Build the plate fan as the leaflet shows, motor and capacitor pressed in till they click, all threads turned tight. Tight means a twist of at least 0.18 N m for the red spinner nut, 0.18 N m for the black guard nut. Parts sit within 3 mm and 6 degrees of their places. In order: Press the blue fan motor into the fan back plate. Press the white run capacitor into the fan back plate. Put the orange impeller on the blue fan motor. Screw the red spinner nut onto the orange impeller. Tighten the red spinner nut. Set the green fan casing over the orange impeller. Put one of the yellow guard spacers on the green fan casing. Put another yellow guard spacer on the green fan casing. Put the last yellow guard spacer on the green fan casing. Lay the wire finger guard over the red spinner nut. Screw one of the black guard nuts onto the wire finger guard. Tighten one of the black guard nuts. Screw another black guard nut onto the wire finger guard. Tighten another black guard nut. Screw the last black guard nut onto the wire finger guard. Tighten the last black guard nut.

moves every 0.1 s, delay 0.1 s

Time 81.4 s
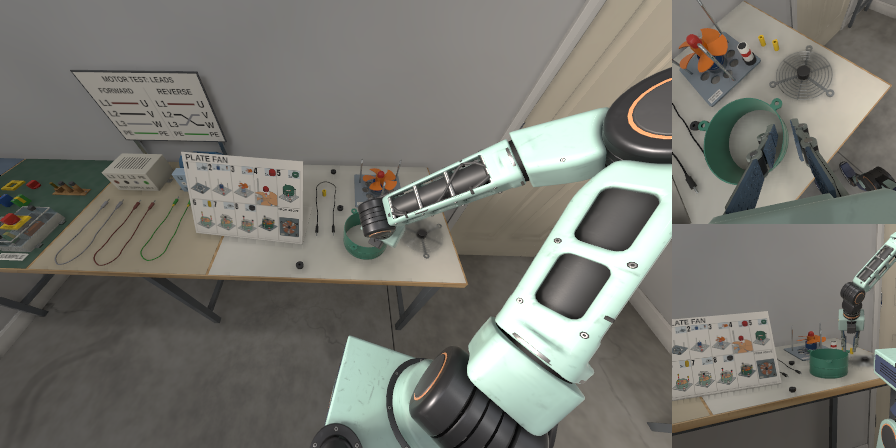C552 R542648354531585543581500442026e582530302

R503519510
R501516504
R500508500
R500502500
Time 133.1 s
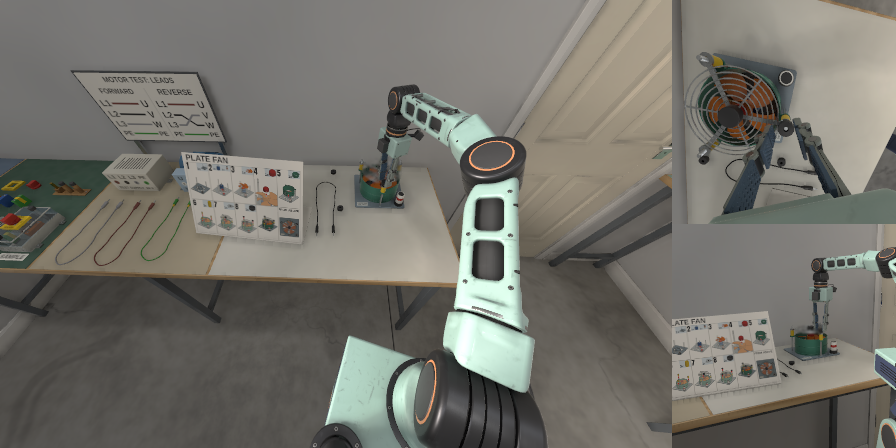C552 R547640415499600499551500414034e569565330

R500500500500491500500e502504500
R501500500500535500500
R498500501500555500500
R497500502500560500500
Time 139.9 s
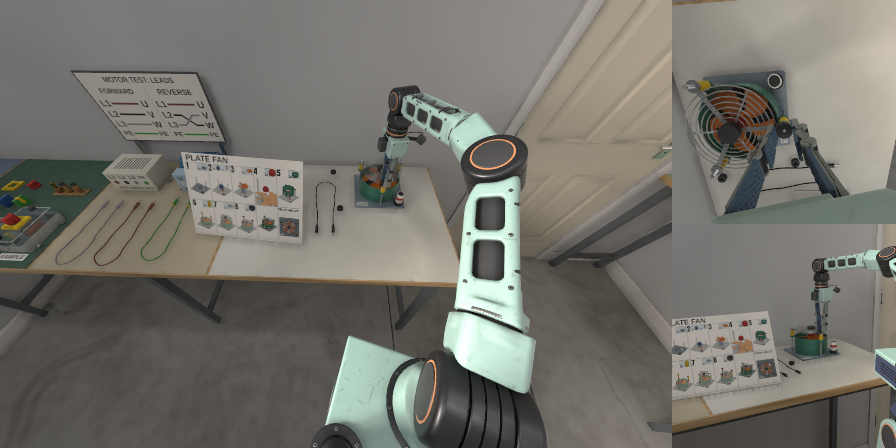C552 R547640414500600499504499400025e568564330

R497500503501560499500
R497500503501560499500
R497500504501561500500e496495500
R497500504501560500500e497497500
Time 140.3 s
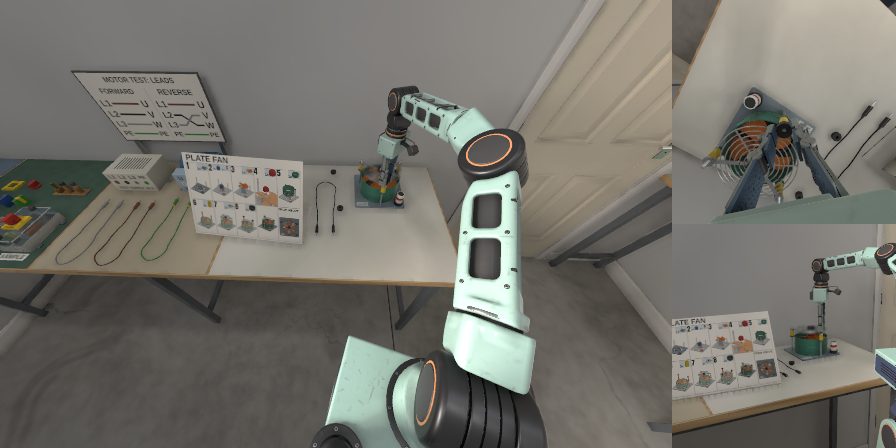C552 R547640414500600499424500435025e567561330

R498500504501560500500
R498500505501560500500
R498501505501560499500
R499501505501561499500
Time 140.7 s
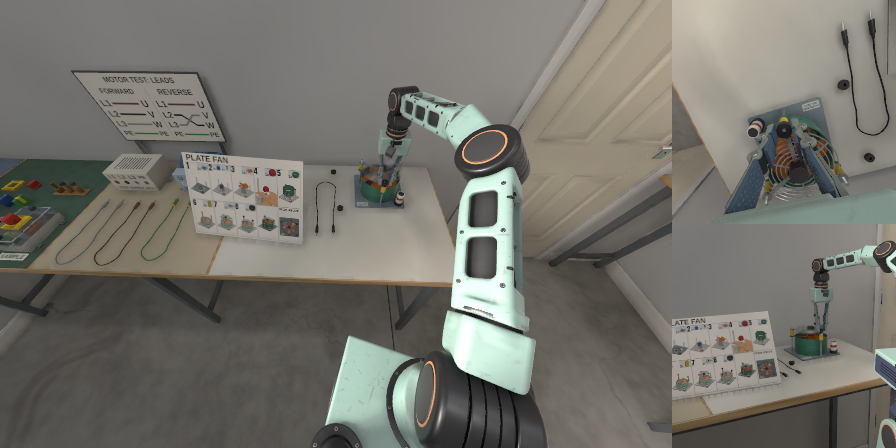C552 R547640414499600499402500518025e565559330

R499501504501561499500e494494499
R499501504501561499500e495496500
R500501504501560499500e494496501
R500501504501561499500e492495501
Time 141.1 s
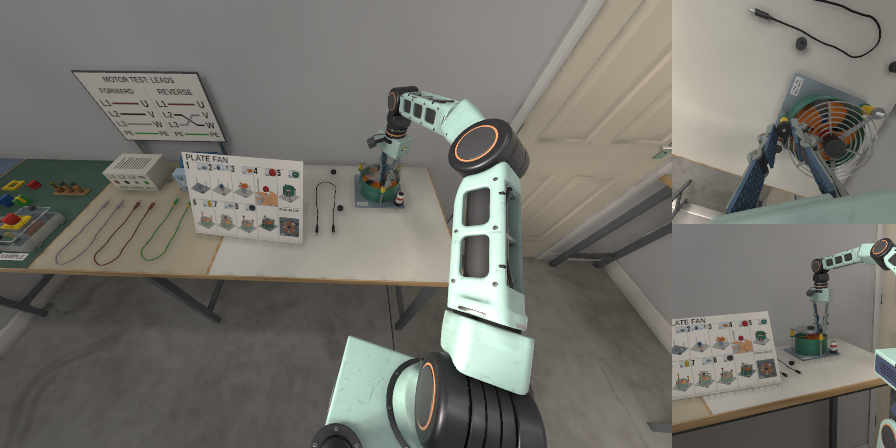C552 R547640414500600500453500588025e562557329

R500501504500561499500e490497501
R500501503500560499500e490497501
R500501503500560498500
R500501503500560498500
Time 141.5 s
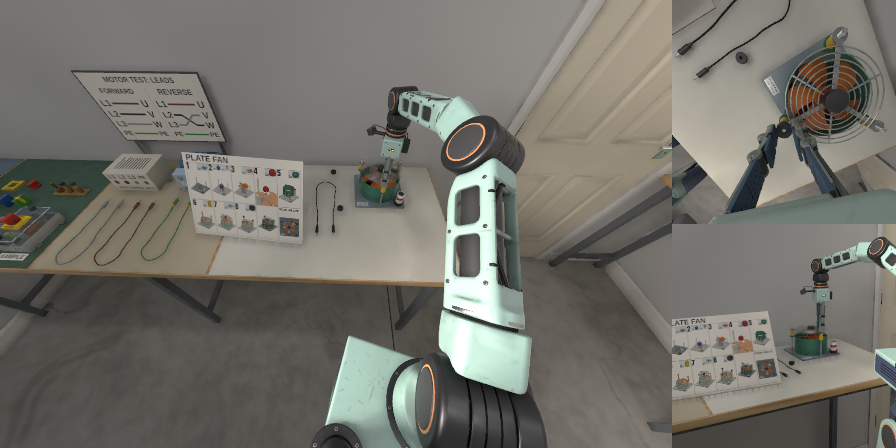C552 R547640415500600499540501592025e559555329

R500501502501557499500
R500501502501536499500
R500501502501513499500
hold
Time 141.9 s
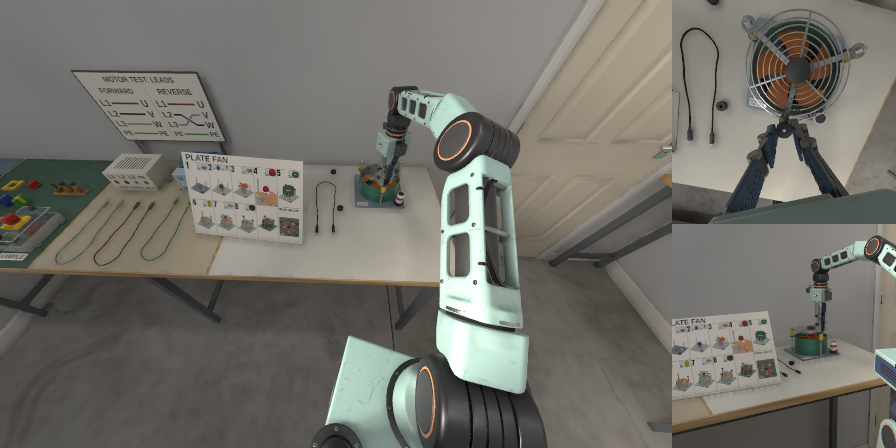C552 R547639415500600499592501540025e555554330

hold
R500500500500500500500
hold
hold
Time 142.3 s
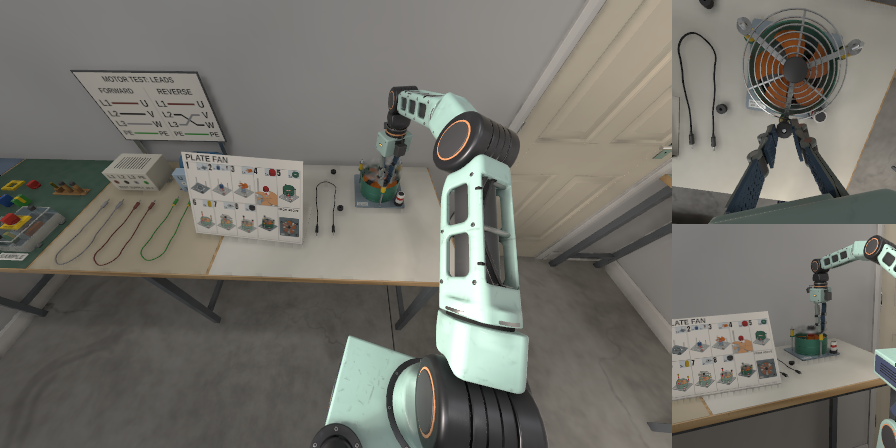C552 R547639414500600499592500539025e555553329

hold
R500501501500476500510
R499501502501451500509
R500501502501441501500
R500500500500441501500
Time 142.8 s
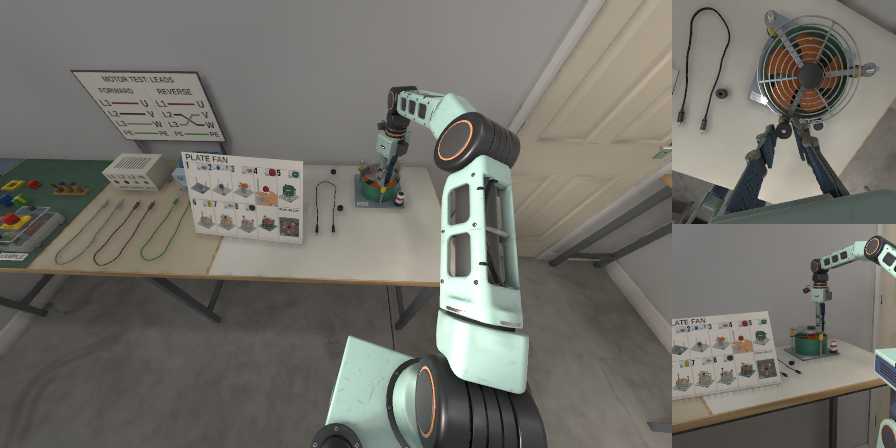C552 R547640415501600500572500569033e556554329

R500500500500441500500e510505500
R499500500500441500500
R501500500500441501500
R500499500500440501500
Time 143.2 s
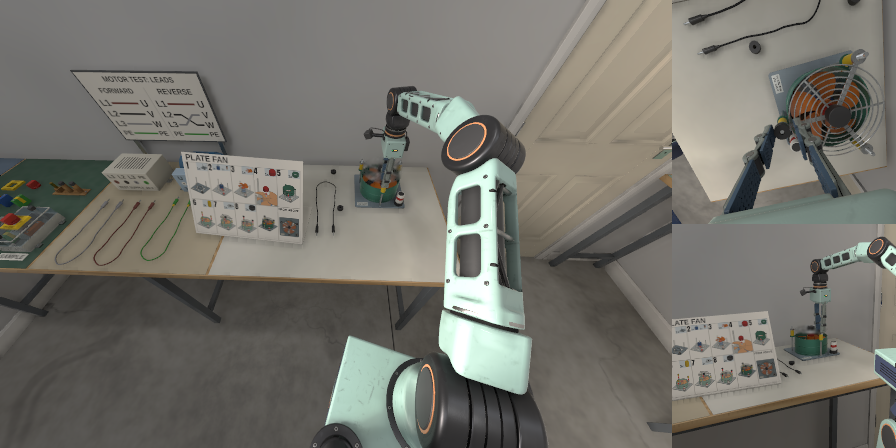C552 R547640415501600500492500600034e559555329

R501500500500441500500
R500500500500441501500e509507500
R499500500500441501500
R500500500500441500500
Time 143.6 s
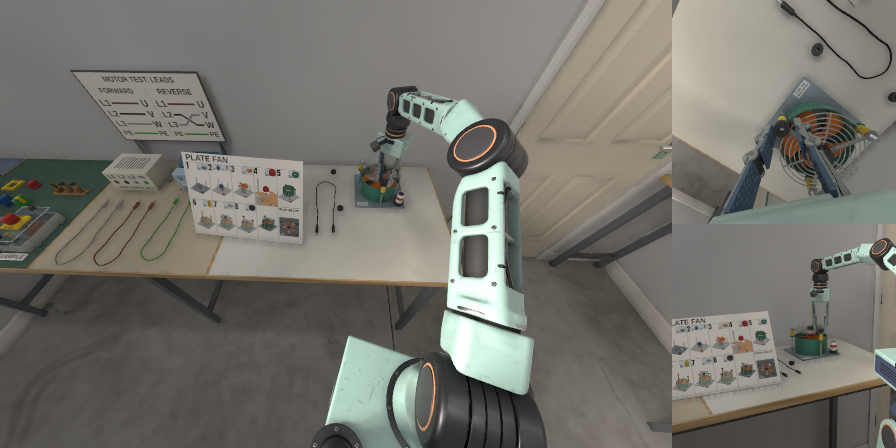C552 R547640415500600500417500555034e563557329

R499500499500441500500
R500500500500441501500e507506499
R501500500500441501500
R501500500500440501500
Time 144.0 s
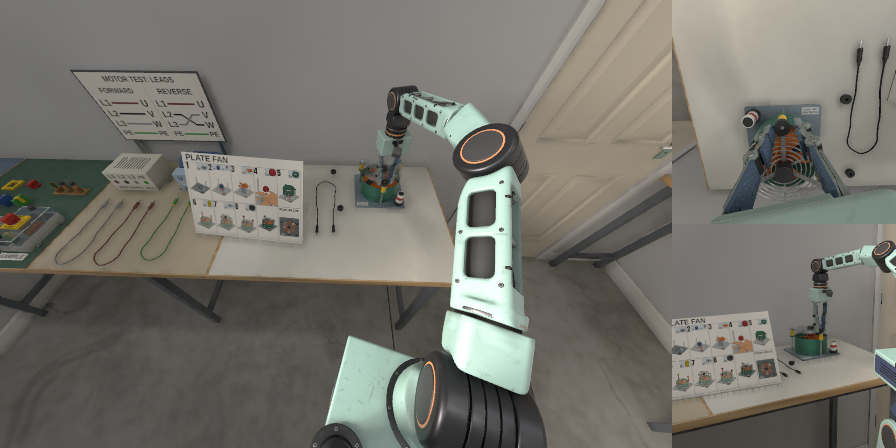C552 R547640415500600500405500470034e565559329

R499500500501441500500e507507501
R500500500501441500500
R501500500500441500500
R500500500500441500500
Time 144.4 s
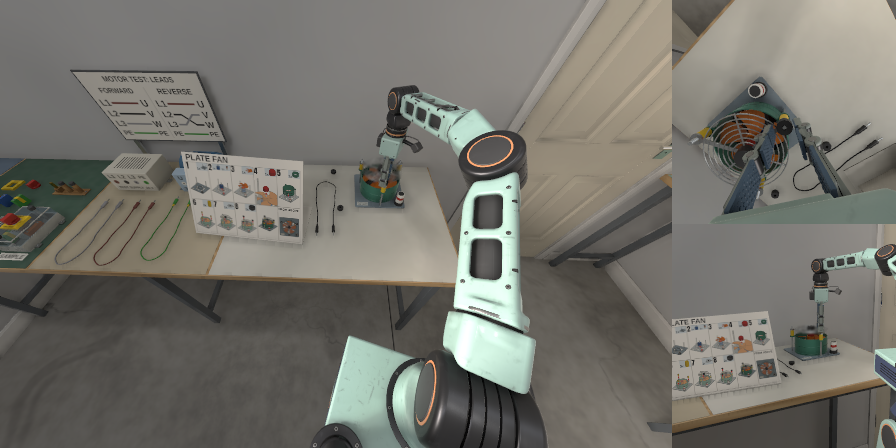C552 R547640415500600500465500406034e568562329

R499500500500441501500
R500500500500441501500e503507501
R500500500500441500500
R500500500501449500488
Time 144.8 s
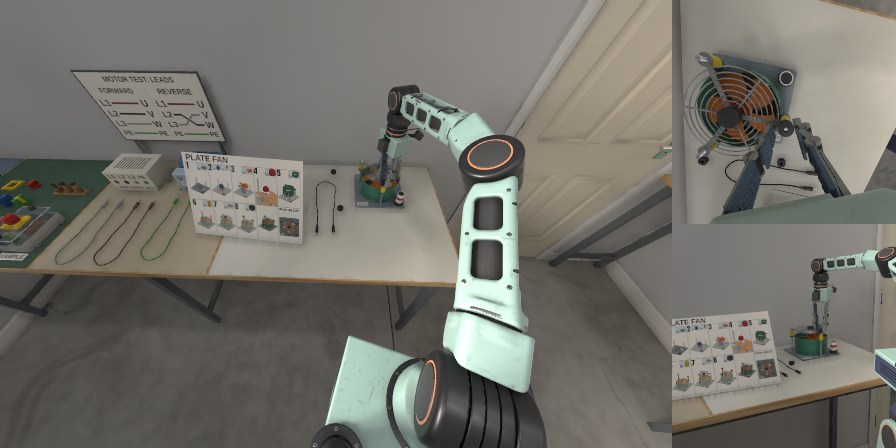C552 R547640415499600499551500414034e568565330

R500500500501490500500
R500500500500535500500e500499500
R498500501500556500500
R497500501500560500500
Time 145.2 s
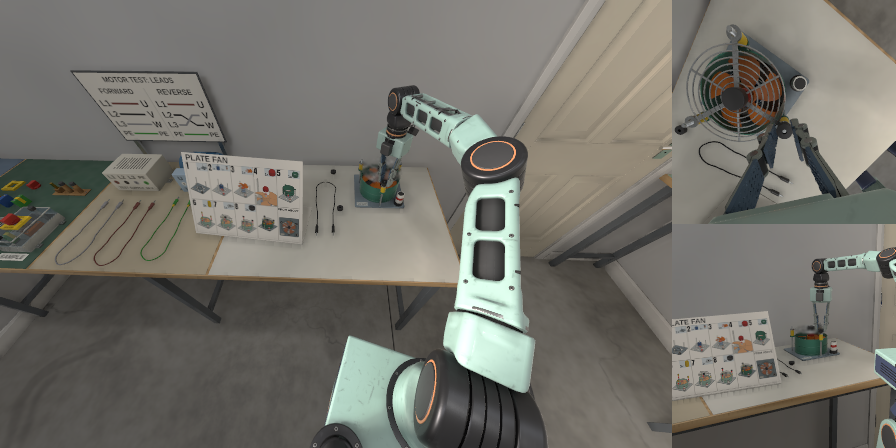C552 R547640415500600500565500424025e569565330

R497500502500560500500e496496500
R496500502500560500495
R496500503500561500500
R496500503500561500500
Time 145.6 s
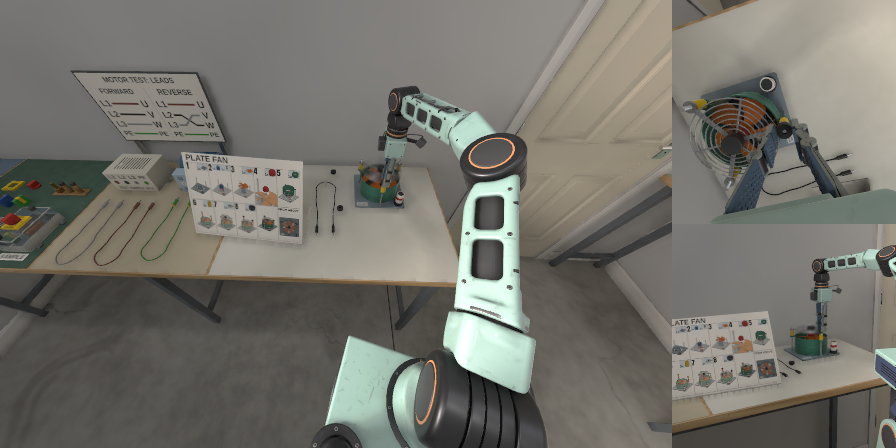C552 R547640414500600499482499402025e568563330

R496500504501561500500e496496500
R496500504501560500500
R497500505501560500500
R497501505501561500500
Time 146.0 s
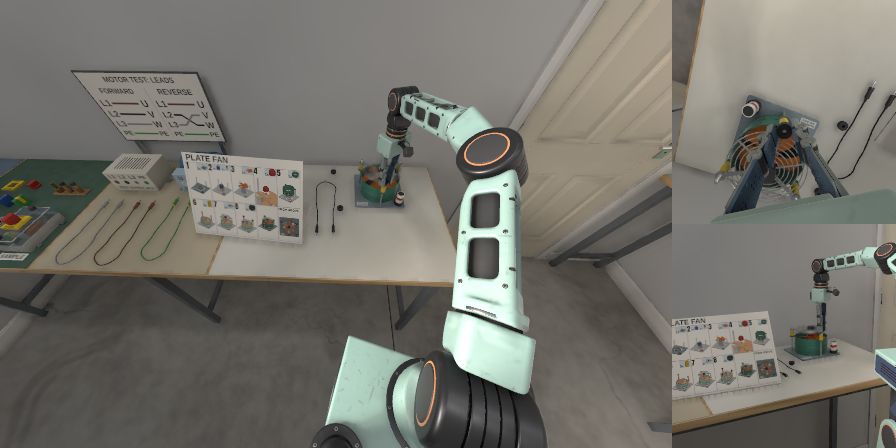C552 R547640414500600499412500453025e566560330

R498501505502561499500e495493499
R498501505502560499500e496494499
R499501505501560499500e494496500
R499501505501561499500
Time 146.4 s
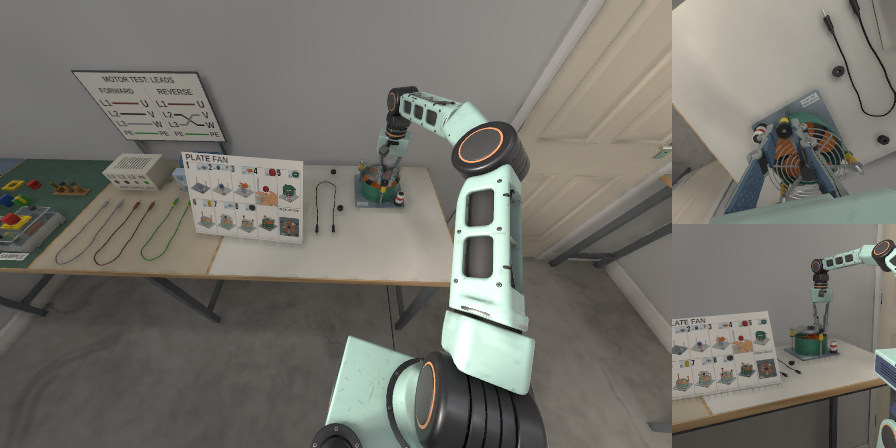C552 R547640414500600499408501539025e564558329

R500501505501561499500
R500501504501561499500
R500501504501560499500
R500501504501561499500e493496500
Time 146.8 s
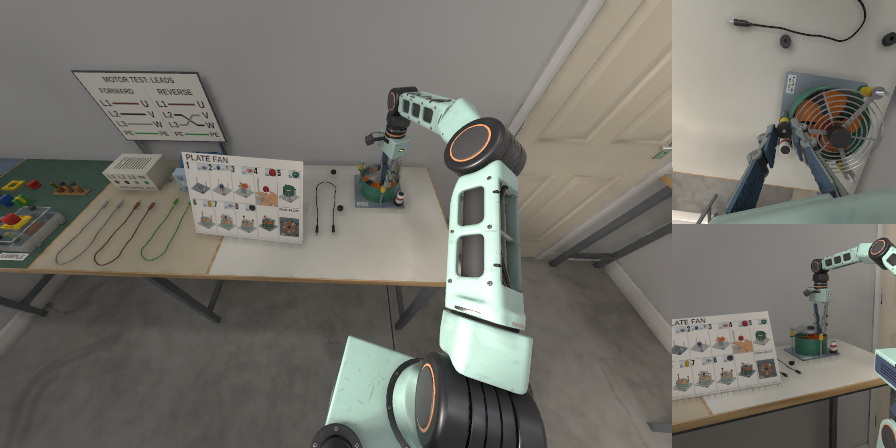C552 R547640414500600499474501597025e560556330

R500501503501561498500e494497500
R500501503500560498500
R501501503500561499500
R500501502501557499500
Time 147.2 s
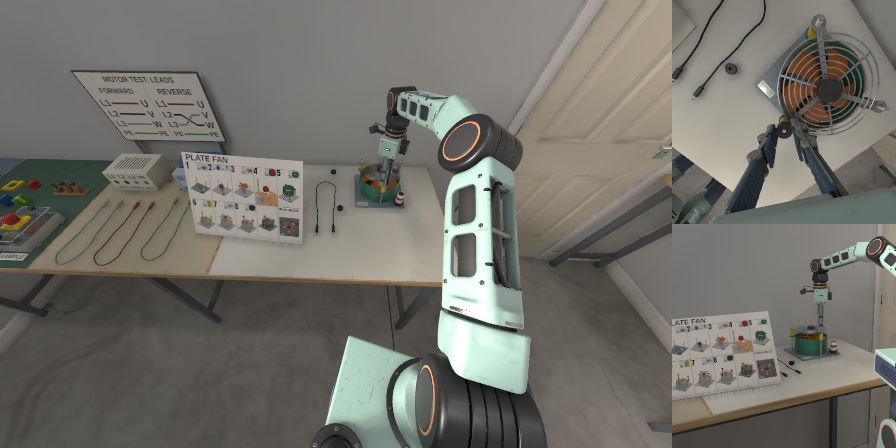C552 R547640415501600499559500581025e557555330

R500501502501535499500
R500501502500513500500
R500501502500503500500
hold
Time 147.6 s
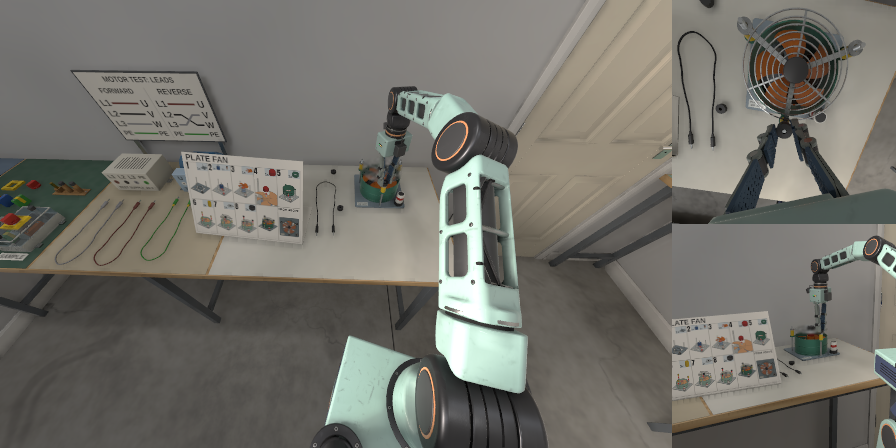C552 R547640415500600499592500539025e554554330

R500500500500500500500
hold
hold
hold
R500501501501477500510
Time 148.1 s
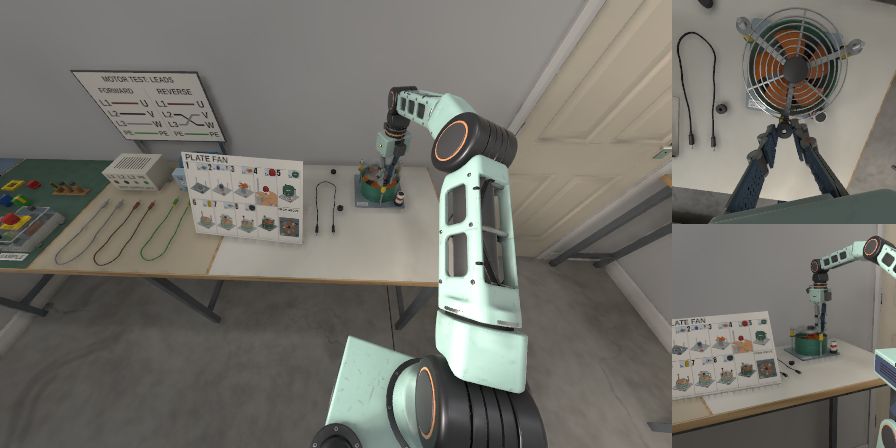C552 R547640415500600499592500539025e554554329

R500501501501453500509
R500501502501445501500
R500501502500444501500
R500501502500445501500e509505499
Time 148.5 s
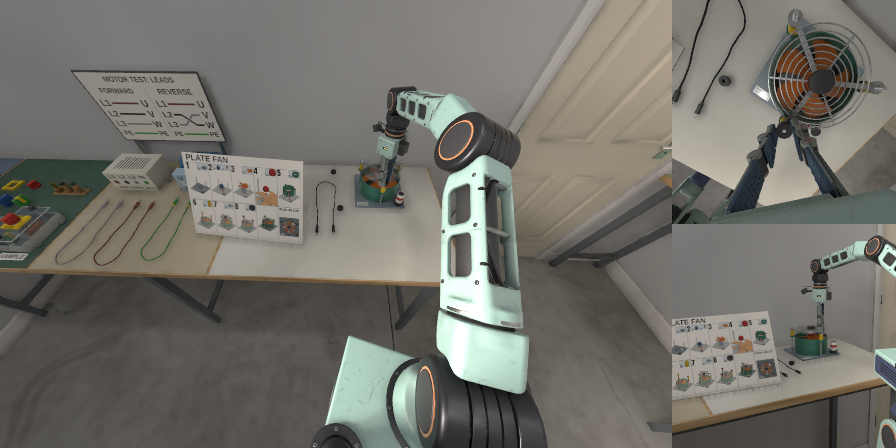C552 R547640415501600500558500581025e556554329

R501501502501444501500
R501500500500444501500
R500499499500445500500
R499500500500444500500e509504498
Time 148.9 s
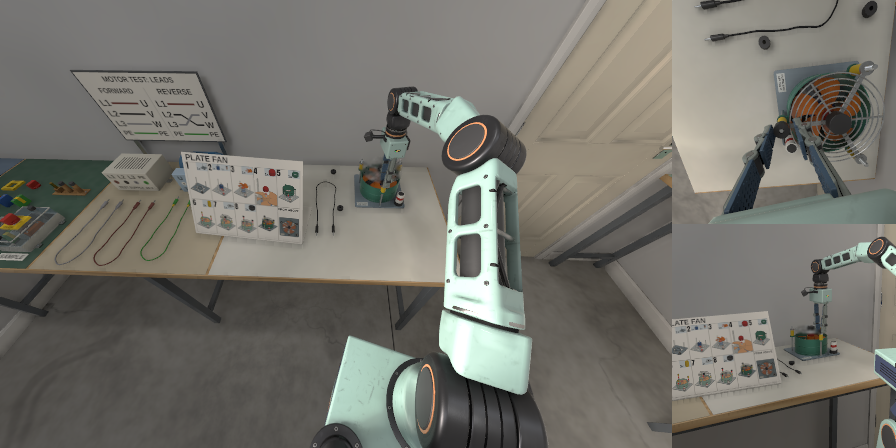C552 R547640415500600500478500598034e559555329

R500500500500444501500
R501500500500445501500
R500500500500444501500
R500500500500444500500
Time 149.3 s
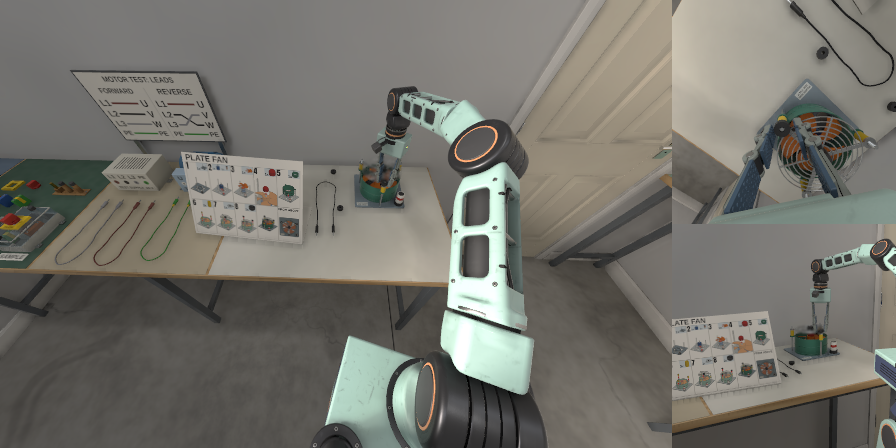C552 R547640415500600500413500549034e563557329

R499500500500444500500e507507500
R499500500500444501500
R501500500500445501500
R500500500501444500500
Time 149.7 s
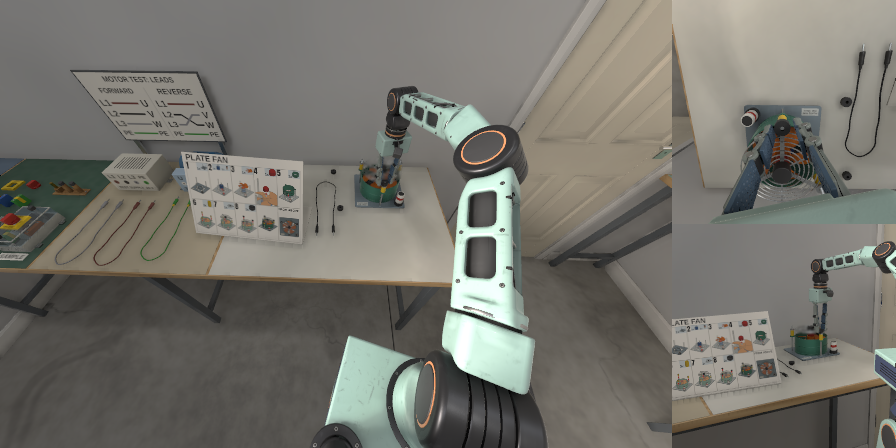C552 R547640415500600500406500466034e565560329

R499500500501445500500
R500500500500445500500e505508501
R501500500500444501500
R501500500500444501500
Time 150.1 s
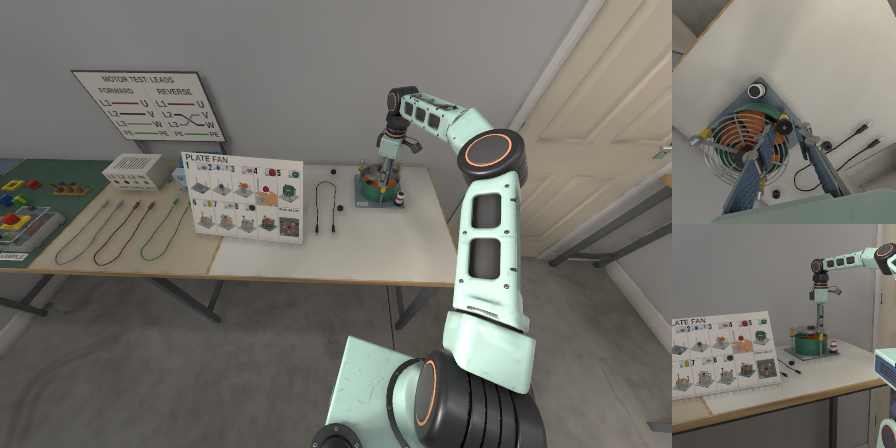C552 R547640415500600500463500407034e567562330

R500500500500444500500
R499500500500444500500
R499500500500445500500e503506500
R500500500501445500500
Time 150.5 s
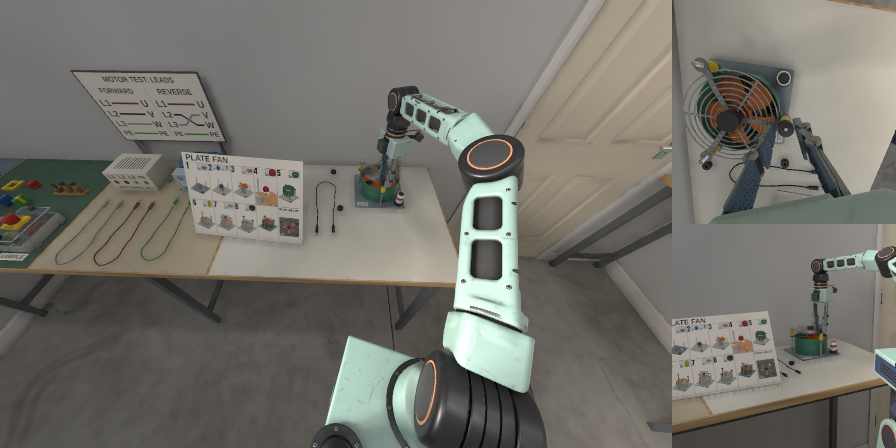C552 R547640415500600499545500411034e568564330

R500500499500444500500
R500500500500444500500
R500500500500448501500e503506500
R501500500500468501500
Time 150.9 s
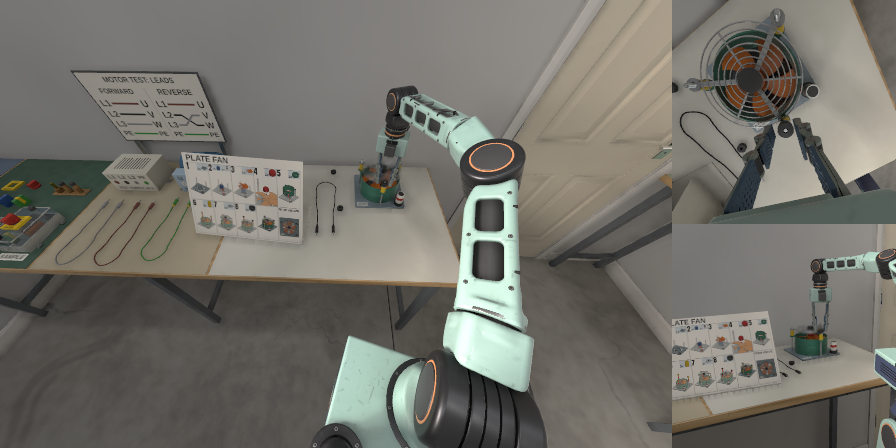C552 R547640415501600499597499474034e569566330

hold
hold
R499500500500500500500
hold
